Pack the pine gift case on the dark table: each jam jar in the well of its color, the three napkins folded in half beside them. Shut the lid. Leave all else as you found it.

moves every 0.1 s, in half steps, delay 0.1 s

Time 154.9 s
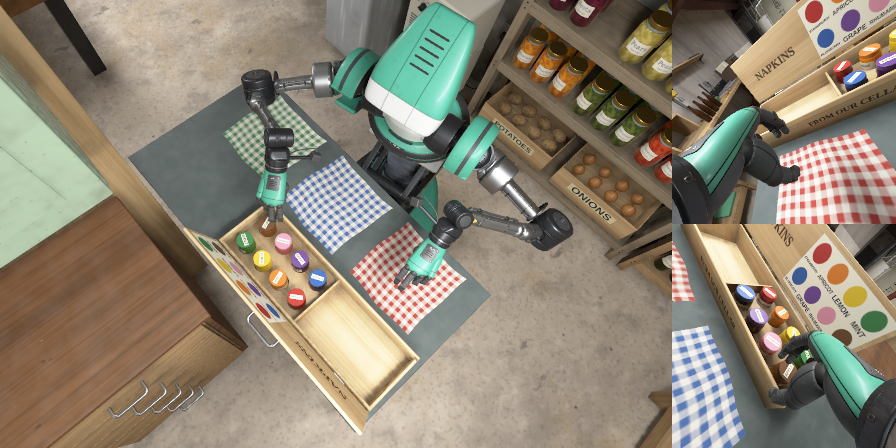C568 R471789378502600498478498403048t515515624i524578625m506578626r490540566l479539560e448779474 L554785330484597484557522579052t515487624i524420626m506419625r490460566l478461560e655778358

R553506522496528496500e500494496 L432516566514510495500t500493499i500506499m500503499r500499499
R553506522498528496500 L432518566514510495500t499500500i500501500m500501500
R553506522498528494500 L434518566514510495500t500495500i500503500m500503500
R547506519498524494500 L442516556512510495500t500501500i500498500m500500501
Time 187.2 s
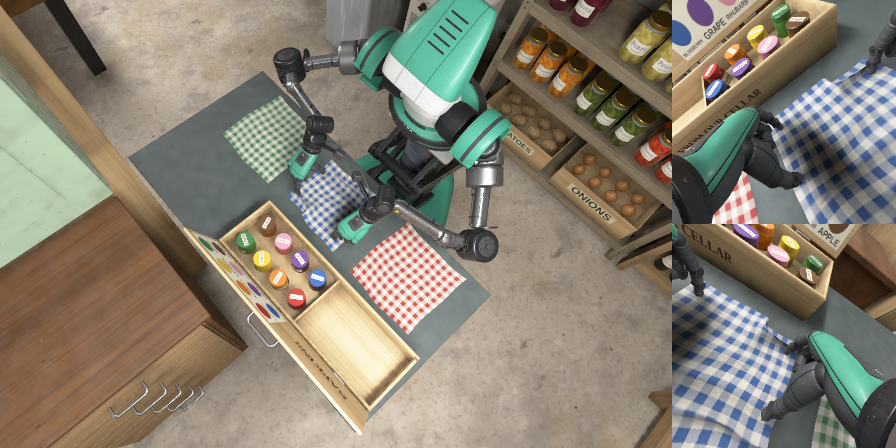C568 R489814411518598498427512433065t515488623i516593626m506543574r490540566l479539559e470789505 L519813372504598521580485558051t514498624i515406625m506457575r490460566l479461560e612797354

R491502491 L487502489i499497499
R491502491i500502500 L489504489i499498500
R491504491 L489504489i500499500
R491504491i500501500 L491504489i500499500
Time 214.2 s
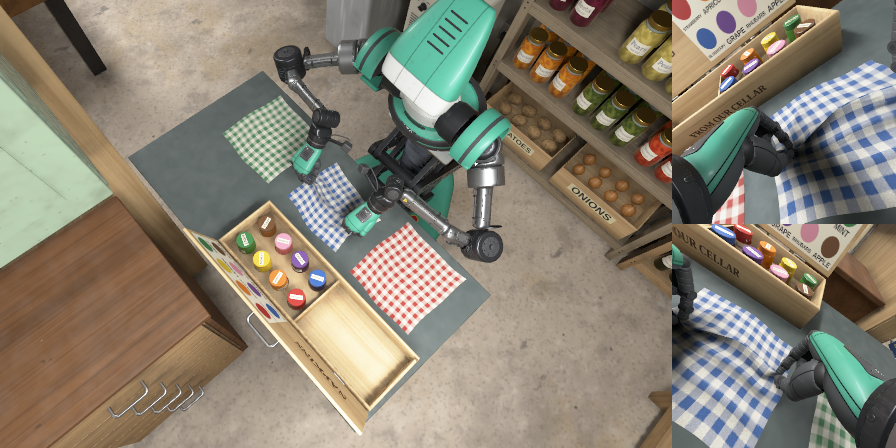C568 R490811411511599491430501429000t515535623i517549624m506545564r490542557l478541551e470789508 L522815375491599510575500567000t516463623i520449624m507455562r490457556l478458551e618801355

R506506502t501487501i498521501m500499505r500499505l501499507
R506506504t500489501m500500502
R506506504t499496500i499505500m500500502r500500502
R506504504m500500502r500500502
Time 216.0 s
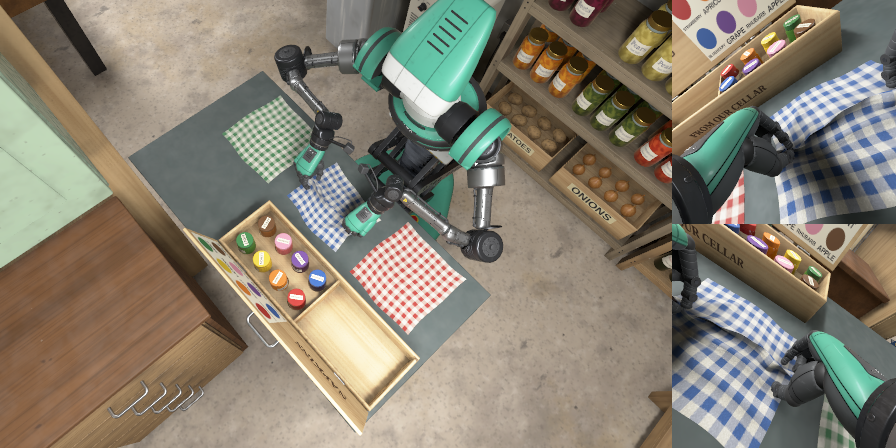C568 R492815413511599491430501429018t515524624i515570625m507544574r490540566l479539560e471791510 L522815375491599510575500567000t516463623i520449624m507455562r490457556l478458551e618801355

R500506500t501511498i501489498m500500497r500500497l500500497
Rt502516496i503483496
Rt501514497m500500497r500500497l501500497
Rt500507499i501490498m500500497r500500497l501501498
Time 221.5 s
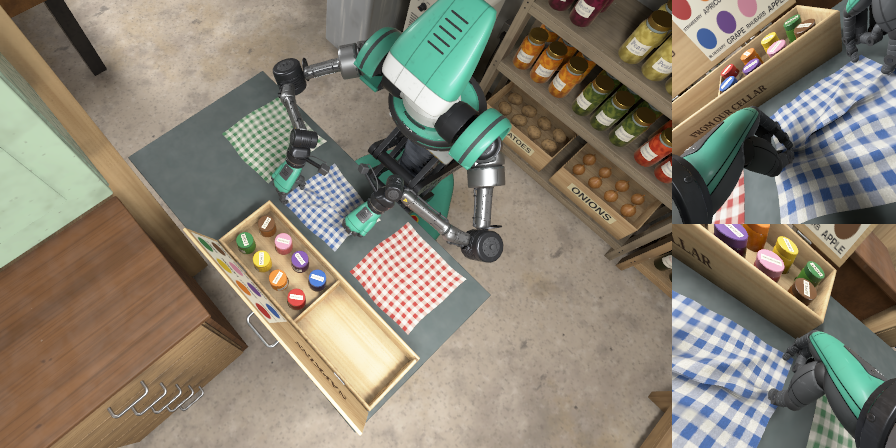C568 R477814401516599505429515432034t515513624i515581625m506544574r491540566l479539560e471789495 L522815375491599510575500567000t516463623i520449624m507455562r490457556l478458551e618801356

R487504487
R489502489
R492502493
Ri500505500
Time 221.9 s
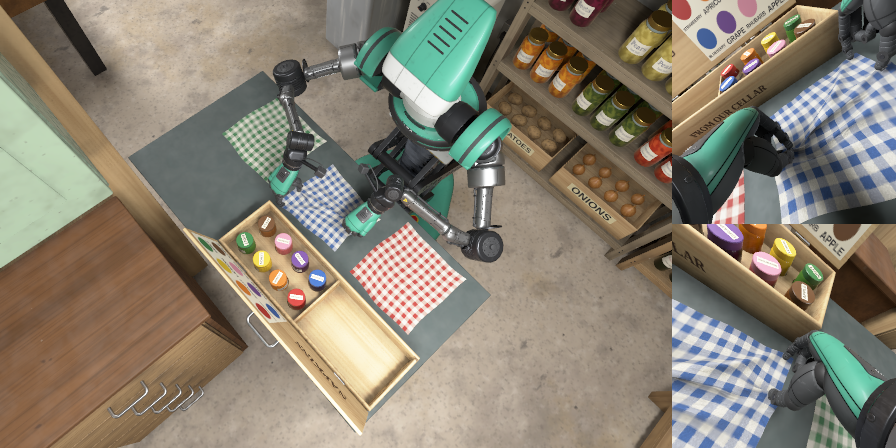C568 R475814399516599505428515432034t515513624i515581625m506544574r491540566l479539560e471789493 L522815375491599510575500567000t516463623i520449624m507455562r490457556l478458551e618801356

hold
Ri500504500
hold
R500496498
R500488498i499503500
R502478500t500503500i500498500
R508474507498498502500t501507500i501490500m500500498r499501499l500501499
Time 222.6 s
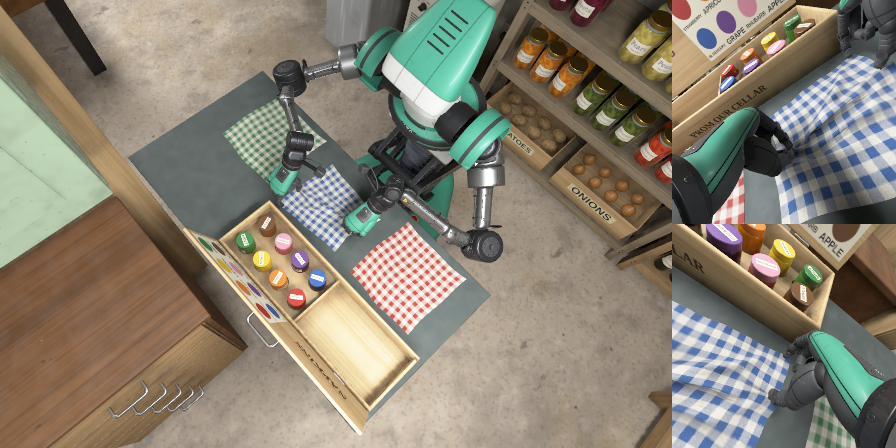C568 R474813399516599506428516432036t515513624i515585625m506544574r491540566l479539560e471789493 L522815375491599510575500567000t516463623i520449624m507455562r490457556l478458551e618801355

R523482516494498504500t501500500i500499500m501500500r499500500l500501500
R536492526490496505500t500498500i500499500m500500501
R546498533486494505500m500500501r500500501l500500501
R548504535484494505500
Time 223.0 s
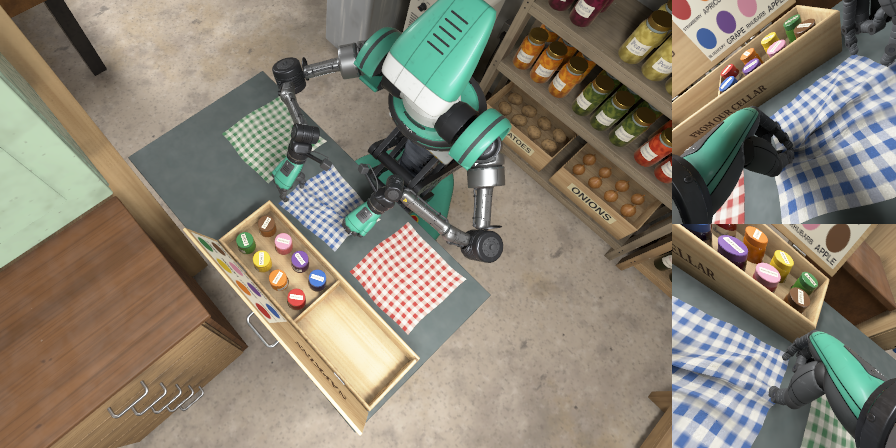C568 R479810402514599501429511430032t515515624i515581626m506543574r490540565l479540559e470789496 L522815375491599510575500566000t516463623i520449624m507455562r490457556l478458551e618801355

R542510531486494505500
R533516522492496503500
R517522511
R506524504
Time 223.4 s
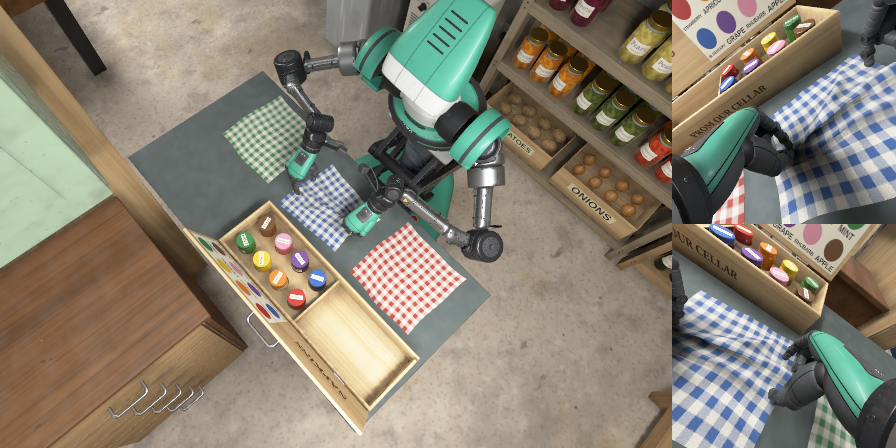C568 R487811408510599492432501427034t515514624i515581626m506544574r490540566l479539560e471791506 L522815375491599510575500567000t516463623i520449624m507455562r490457556l478458551e618801355

R500518500
R500510498
hold
hold
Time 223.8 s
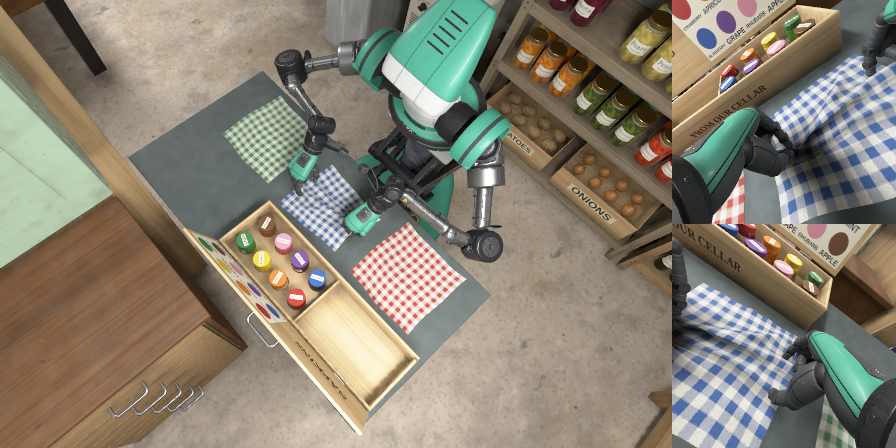C568 R488815408510599492432501427034t515513624i515581625m506544574r490540566l479539560e471793507 L522815375491599510575500567000t516463623i520449624m507455562r490457556l478458551e618801355

R500500500
R500502500
R500504500
R500506500
R500506500
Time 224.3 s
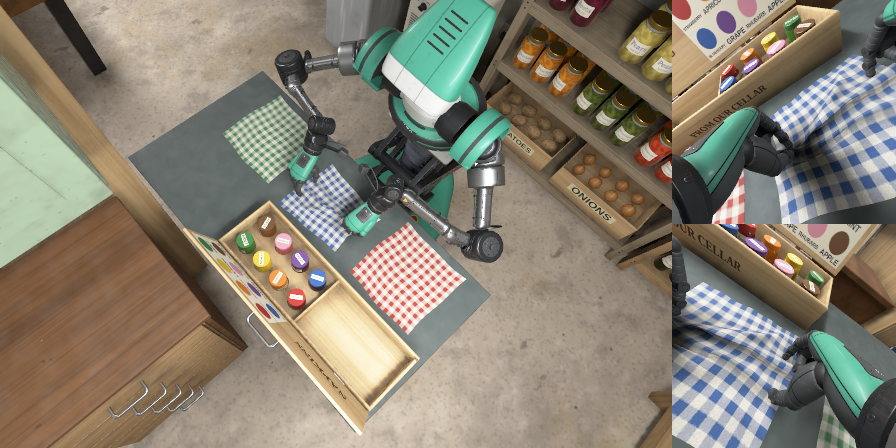C568 R488815408510599492432501427033t515513624i515581625m506544574r490540566l479539560e471793507 L522815375491599510575500567000t516463623i520449624m507455562r490457556l478458551e618801356

R500508500500500500500
R500506500
hold
Ri500499500
hold
hold
Rt500505500i500495500
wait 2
Ri500495500
Rt500505500i500495500
hold
Rt499500500i500495500
Rt500499500i500495500
Ri500494500
hold
Rt500501500i500494500
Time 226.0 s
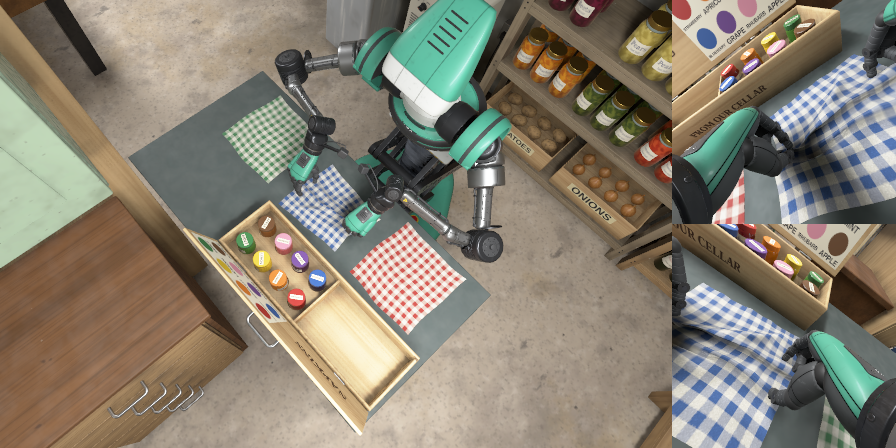C568 R488815408510599491432500427032t515514624i515578626m506544574r490540566l479539560e471793507 L522815375491599510575500567000t516463623i520449624m507455562r490457556l478458551e618801355

Rt500502500i500497499
Rt500507500i501492499m500500499r500500499l500500499
Rt500511499i501488498m500500497r500500497l500500497
Rt500512498i501488498l501500497
R498506498t501513498i501491498m500500497r500500497
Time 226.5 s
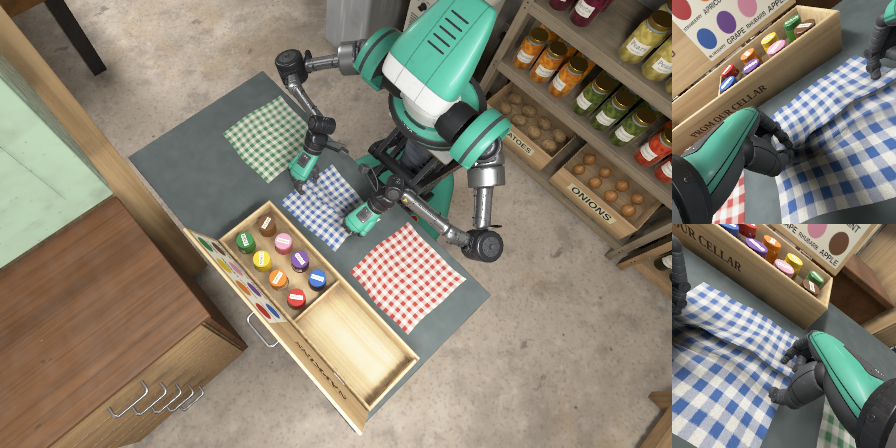C568 R488815409510599492432501427025t515516624i516569625m506543572r490540564l478540558e471793508 L522815375491599510575500567000t516463623i520449624m507455562r490457556l478458551e618801356

Rt501512498i501494499m500500497r500500497l501501498
Rt500510499i500496500m500500497l501500498
Rt500508499i500496500m500500497r500500497l500500498
Rt500509499i500496499m500500497r500500497l500500498
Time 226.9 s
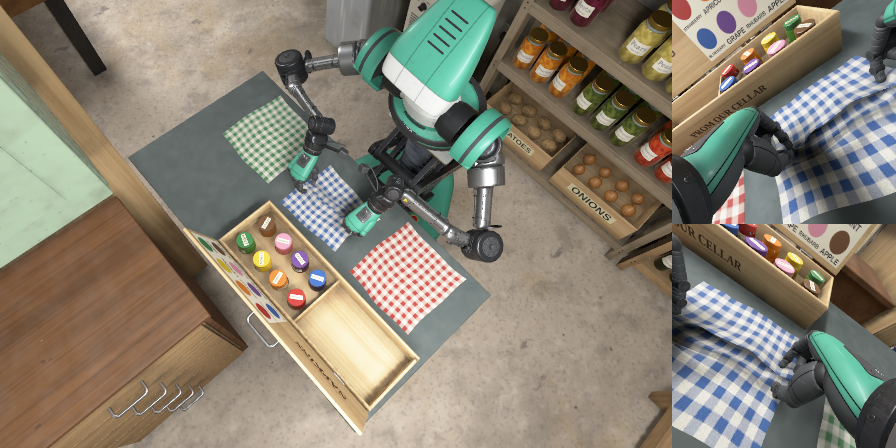C568 R488816409510599492432501427014t516524623i516562624m506543568r490540561l479540556e471793507 L522815375491599510575500567000t516463623i520449624m507455562r490457556l478458551e618801356

Rt500509499i500496499m500500497l500500498
Rt500509499i500496499m500500497r500501497l500501498
Rl500501498
Rt500507499i500497500m500501498l500501498
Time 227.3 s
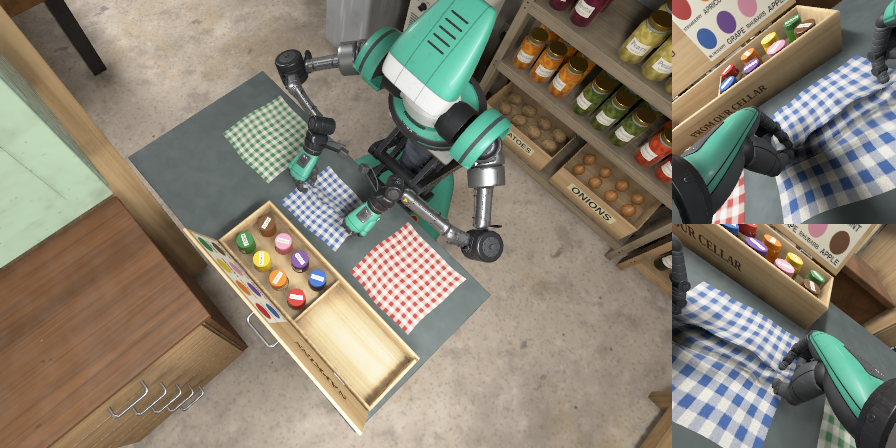C568 R488816408510599492432501427006t516529623i516557623m506543565r490540558l478540553e471793507 L522815375491599510575500567000t516463623i520449624m507455562r490457556l478458551e618801355

Rt500507499r500501499
Rt500509498i500495499l500501499
Rt501515495i502489496m500501500r500502499
Rt501515496i502488496
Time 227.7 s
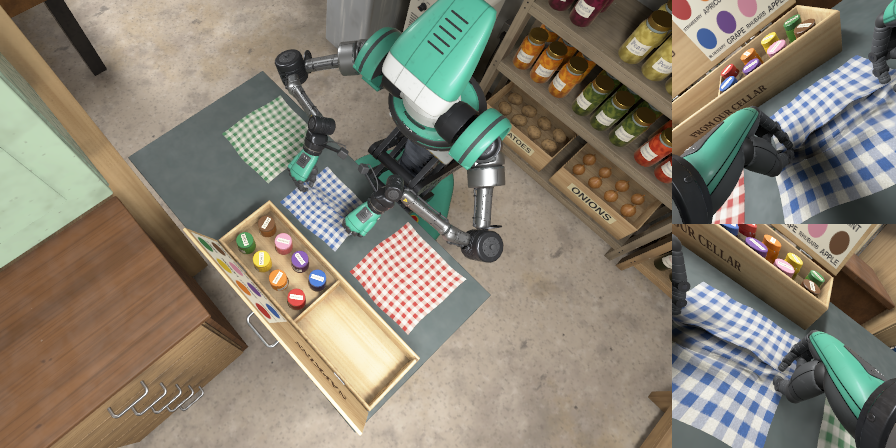C568 R488816408510599492432501427002t516533623i516556623m506544563r490541557l478541552e471793507 L522815375491599510575500567000t516463623i520449624m507455562r490457556l478458551e618801355

Rt501512496i502490496
Rt500505499i501495499m500500499
Rt500508498i501492498
Rt500510497i501490497
Rt501513496i502487495
R500500500t501514495 L502502498
R500494500i503487495 L502496498
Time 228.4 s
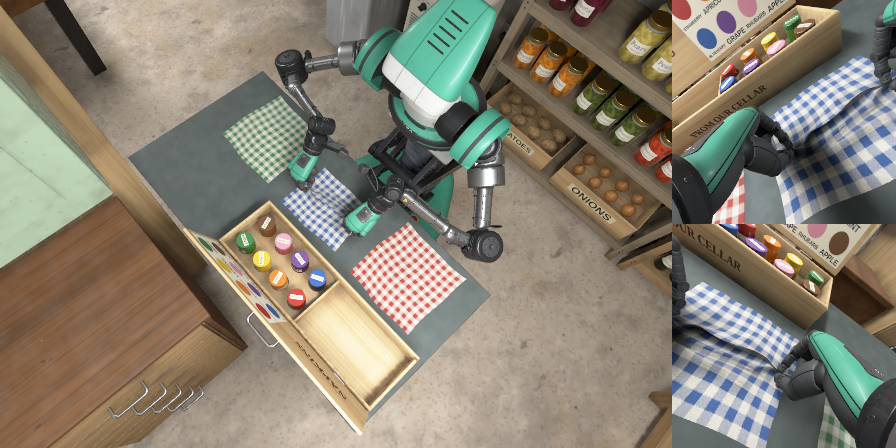C568 R488816408510599491432500427000t516538622i517552623m506545562r490543556l478542551e471793507 L522815375491599510575500567000t516463623i520449624m507455562r490457556l478458551e618801355

R500486500i502486494 L500490498
R502478500t500509497i501491497 L500482500t501484494
R502472500t499504499i499496499 L500474500
R502468500 L500468500
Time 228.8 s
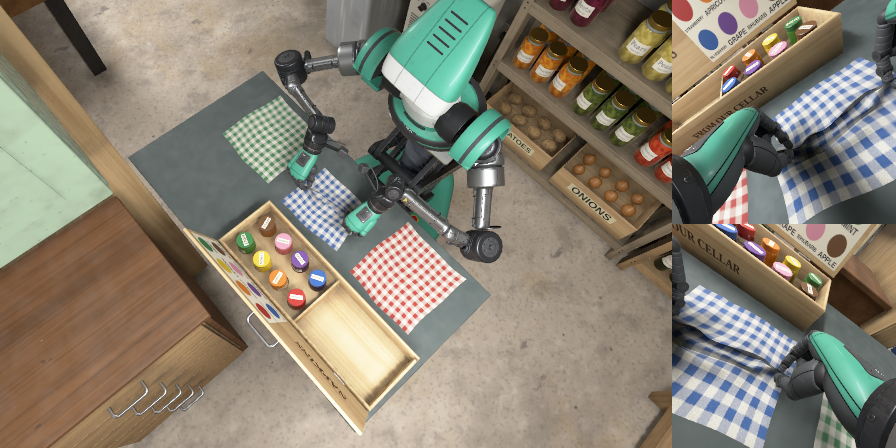C568 R488813408510599492432501427000t516538623i517552624m506545562r490543556l478542551e471792507 L522813375491599510575500567000t516463623i520449624m507455562r490457556l478458551e617800355

R500460500t500505499 L498460500
R500454500 L498454498
R500448500i501495498 L498448498
R500446500t500506498 L498446498
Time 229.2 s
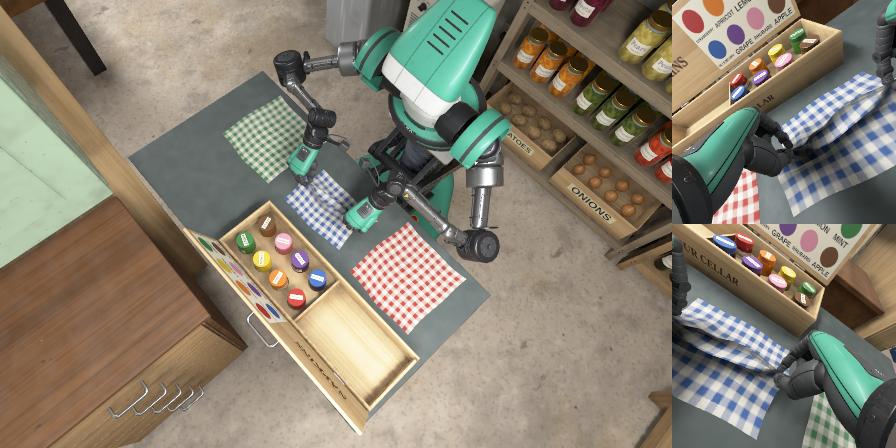C568 R488806408510599491432501427000t516537623i517552624m506545562r490543556l478542551e470790504 L522806375491599510575500567000t515463623i520449624m507455562r490457556l478458551e613797354

R502446500 L498444500
R500446502 L498446498e480468493
R500450500 L496450498e489458489
R502456500 L498456498e497454488
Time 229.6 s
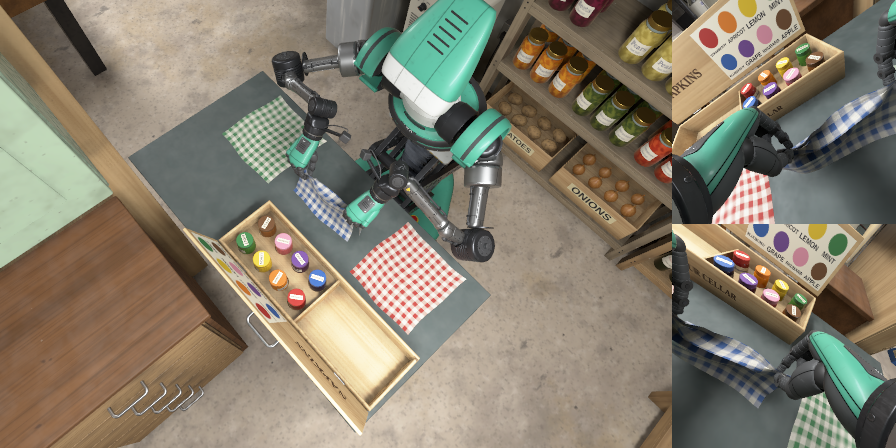C568 R488795408510599492432501427000t516537623i517552624m506545562r490543556l478542551e469785500 L521795374491599510575500567000t515463623i520449624m507455562r490457556l478458551e608792353

R502466500 L500466498e501460490
R500476500 L500476500e503470492
R500484500 L500486500e502482496
Le502492498
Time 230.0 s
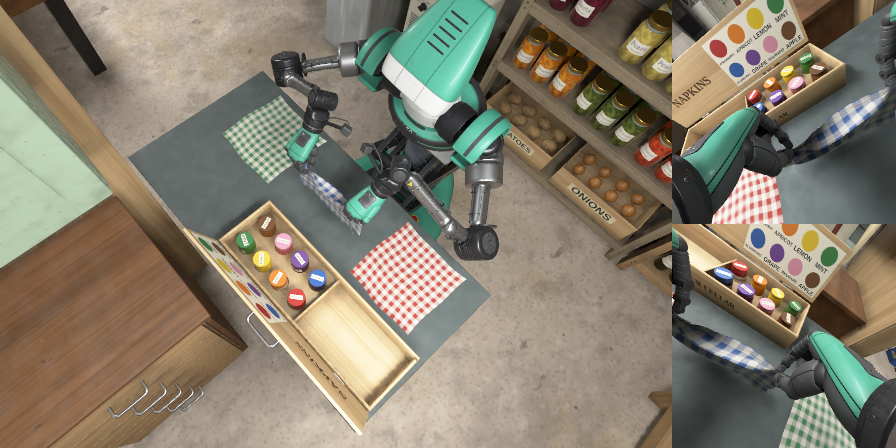C568 R488786408510599492432501427000t516537623i517552624m506545562r490543556l478542551e469782497 L521786374491599510575500567000t515463623i520449624m507455562r490457556l478458551e607783351

hold
L500500500
hold
hold
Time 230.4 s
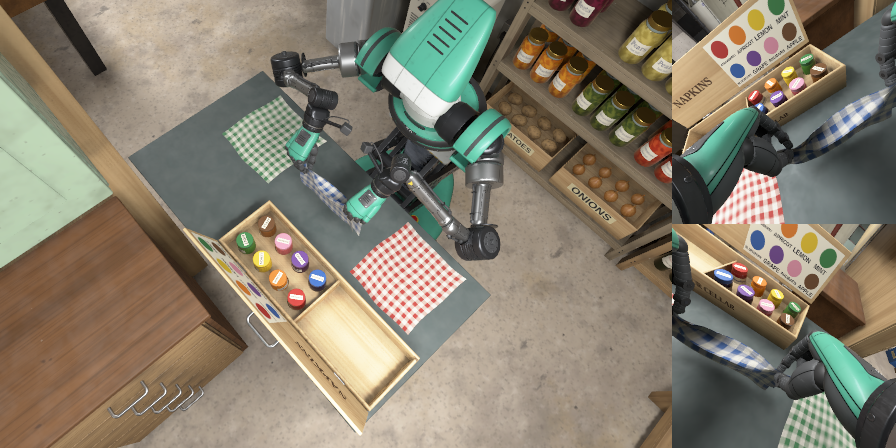C568 R488785408510599492432501427000t516537623i517552624m506545562r490543556l478542551e469782496 L521785374492599510575500567000t515463623i520449624m507455562r490457556l478458551e607782351

hold
hold
hold
hold
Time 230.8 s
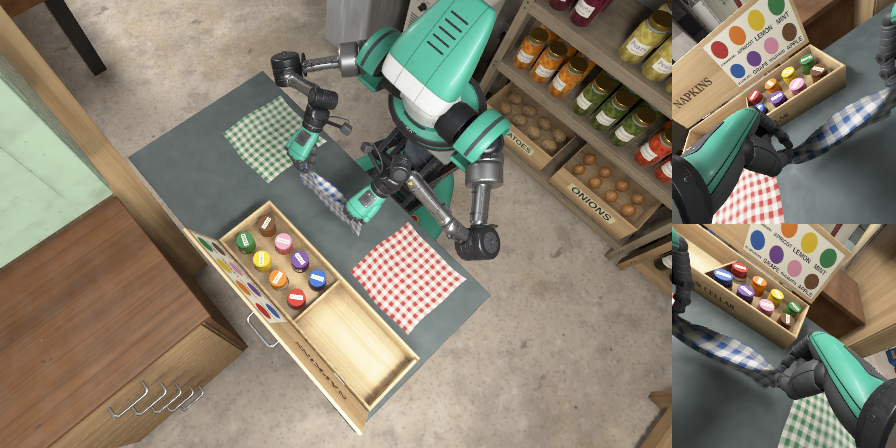C568 R488785408510599492432501427000t516537623i517552624m506545562r490543556l478542551e469782496 L521785374491599510575500567000t515463623i520449624m507455562r490457556l478458551e607782351

hold
hold
hold
B500502500
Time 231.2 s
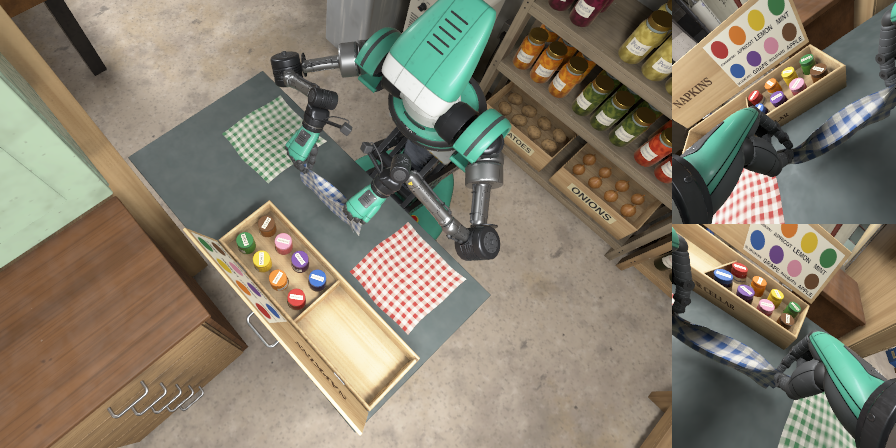C568 R488785408510599492432501427000t516537623i517552624m506545562r490543556l478542551e469782496 L521785374491599510575500567000t515463623i520449624m507455562r490457556l478458551e607782351

B500509500
B500519500
B501530500
B501540500
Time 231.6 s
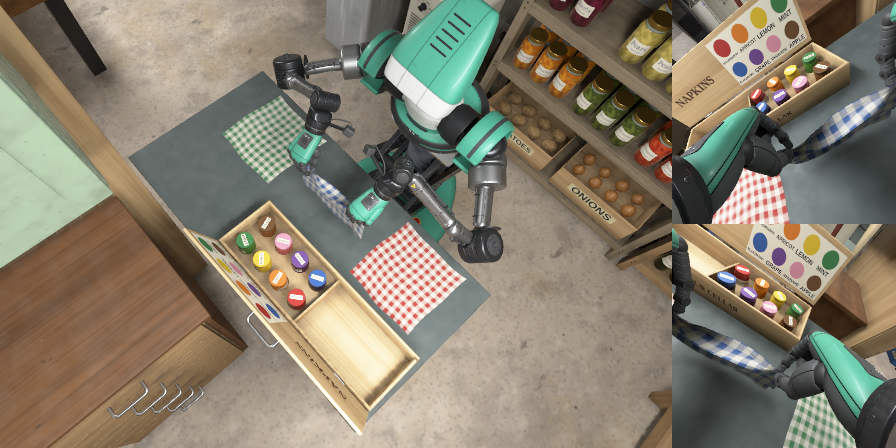C568 R490786406510599491432501427000t516537623i517552624m506545562r490543556l478542551e471782494 L523785372492599510575500567000t515463623i520449624m507455562r490457556l478458551e610782348

B501548500
B501555500
B501560500
B501564500
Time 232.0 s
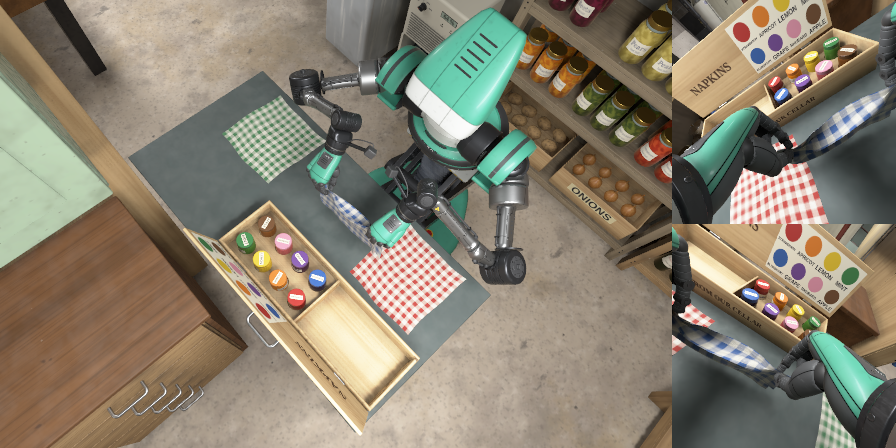C568 R503785391510599491432501427000t516537623i517552624m506545562r490543556l478542551e484782479 L536785357492599510575500567000t515463623i520449624m507455562r490457556l478458551e623782333

B501566500
B502567500
B502565500
B501562500
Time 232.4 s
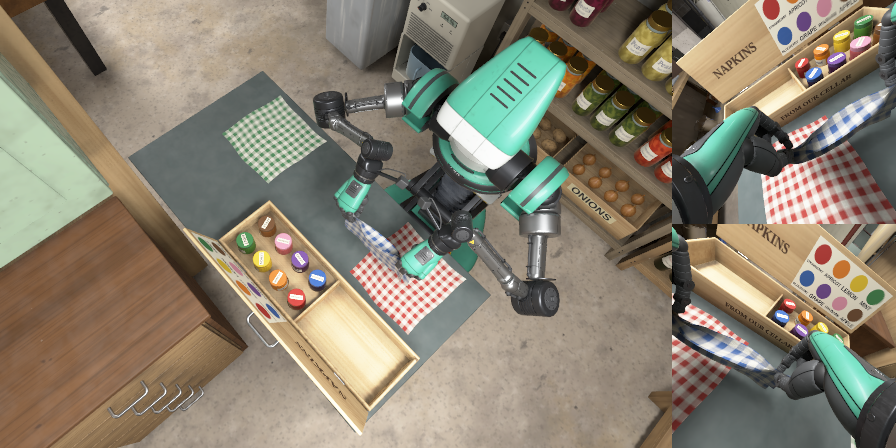C568 R525785367510599492432501427000t516537623i517552624m506545562r490543556l478542551e503782458 L558785333491599510575500567000t515463623i520449624m507455562r490457556l478458551e642782313

B501557501
B501551501
B501542500
B500533500
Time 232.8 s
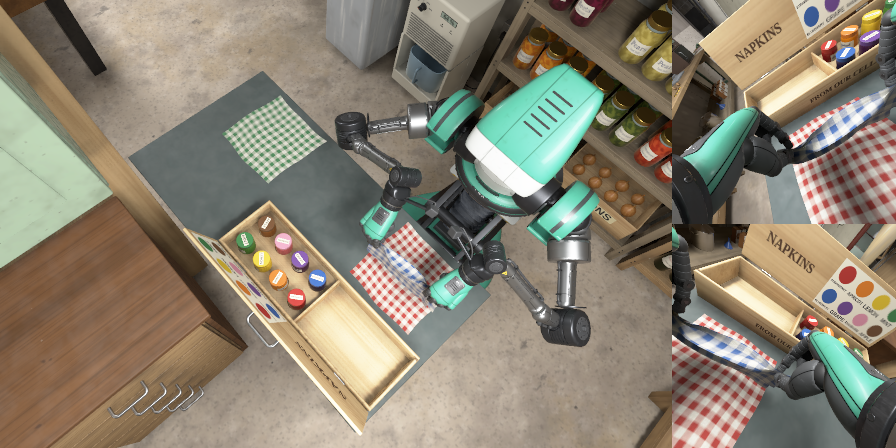C568 R541785350510599492432501427000t516537623i517552624m506545562r490543556l478542551e520782440 L574785315491599510575500567000t515463623i520449624m507455562r490457556l478458551e659782294

L496498506500500500500 B500523500
B500512500
L498498504
hold
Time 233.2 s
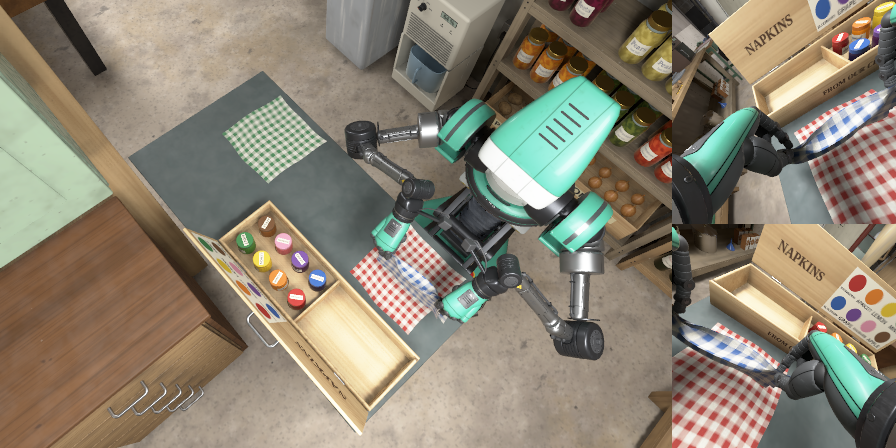C568 R547785343510599492432501427000t516537623i517552624m506545562r490543556l478542551e527782432 L580785309491599511575500567000t515463623i520449624m507455562r490457556l478458551e666782287

hold
hold
hold
hold
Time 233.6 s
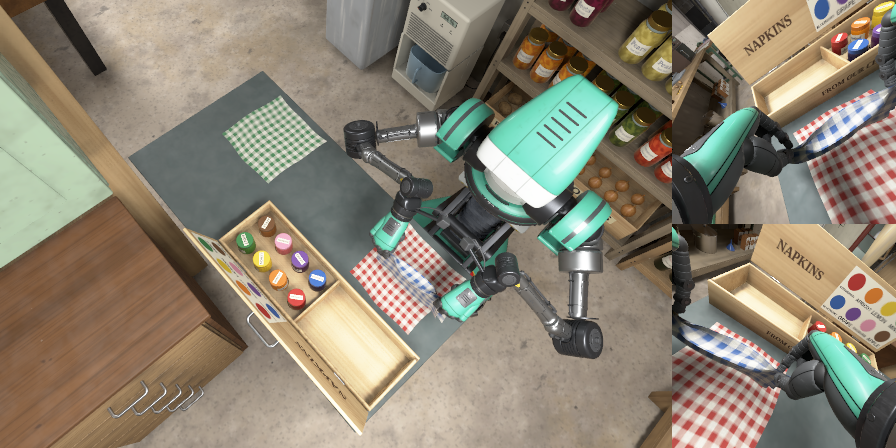C568 R546785344510599492432501427000t516537623i517552624m506545562r490543556l478542551e527782432 L579785310491599510575500567000t515463623i520449624m507455562r490457556l478458551e666782287

hold
hold
hold
hold
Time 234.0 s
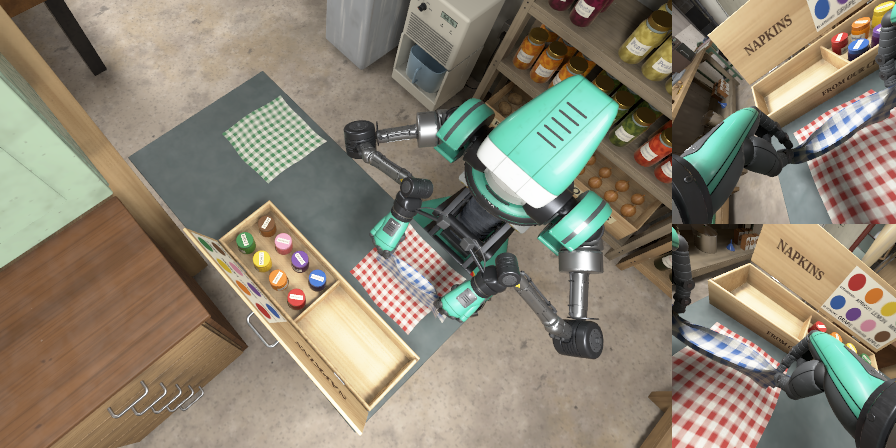C568 R546785344510599492432501427000t516537623i517552624m506545562r490543556l478542551e527782432 L579785310491599510575500567000t515463623i520449624m507455562r490457556l478458551e666782287

hold
R496496498 L496496498498502500500
R490492493500498502500 L490492493498504500500
R485488487498496504500 L485488487496506500500
R479484481498496504500 L479484481494508502500
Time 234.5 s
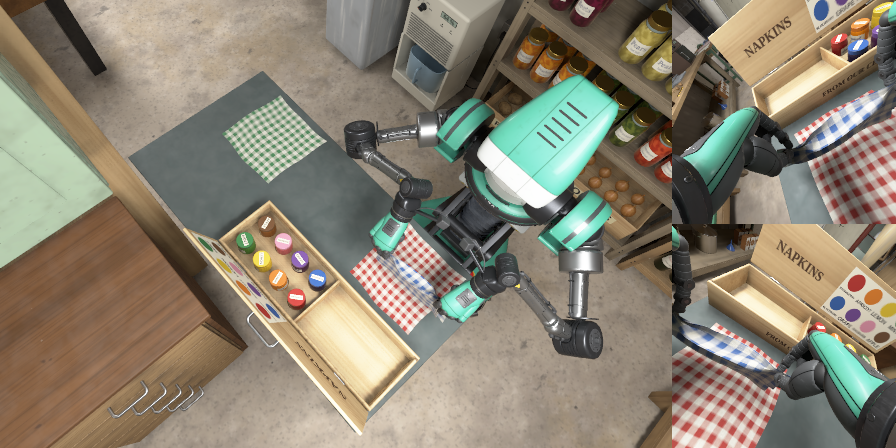C568 R546785344510599492432501427000t516537623i517552624m506545562r490543556l478542551e527781432 L578785309491599510575500566000t515463623i520449624m507455562r490457556l478458551e665782287

R472478476496496506500 L472478476490510501500
R466472472496494506500 L464474470490512501500
R458468465495492508500 L456470465488516501500
R453466459495492510500 L453466459486518501500
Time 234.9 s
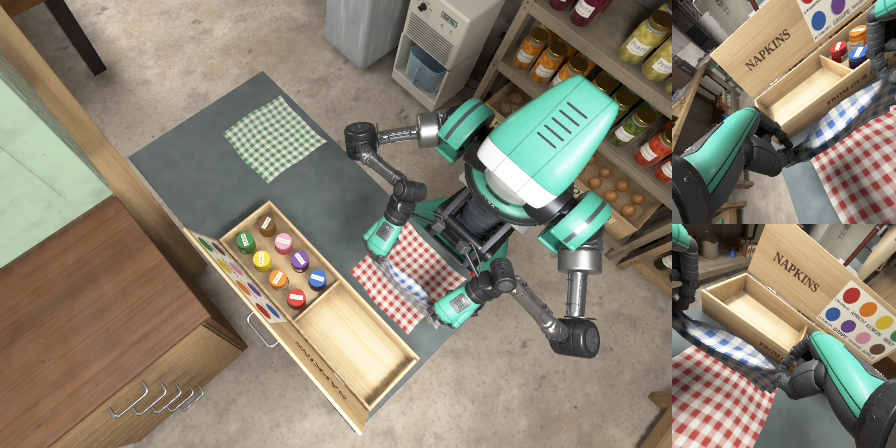C568 R539780338507599490435496424000t516537623i517552624m506545562r490543556l478542551e527780429 L572780304492600504580504560000t515463623i520449624m507455562r490457556l478458551e661780287

R449468457495494508500t500507498i501494498 L451468455486516503500
R447474454493494508500t500509497i501492497 L449474455490512503500
R447482452494496506500t500511496i501490496m500500501 L447484452492508503500
R445490450496498506500t501513496i502488495 L445490450494504504500
